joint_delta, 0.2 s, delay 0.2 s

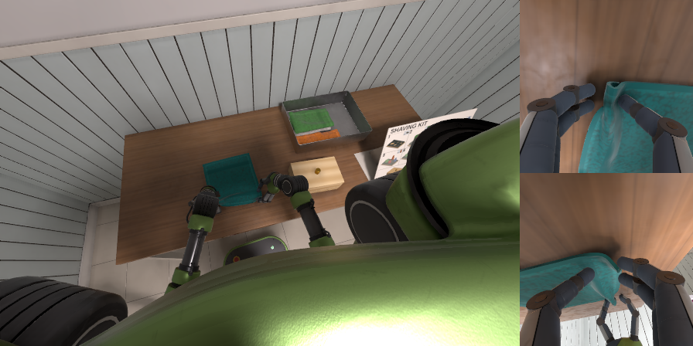R joints -1 -27 116 24 -50 -166, 359 -105 33, 0 54 -84, -98 15 9, 28, tips 0 -24 146, 12 22 147, -12 22 147. L joints -28 -20 115 -20 -60 -148, 377 102 23, 0 0 -100, 100 0 0, 29, tips 0 24 145, 12 -22 147, -12 -22 147. Torso joints 726. Base. Camera 90 -19 860, 41 -13 -90, -31 -95 0

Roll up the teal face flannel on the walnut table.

R502490508502500497512t500494500i500507500m500507500 L493491508496498507512t500506500i500494500m500494500 B500500500
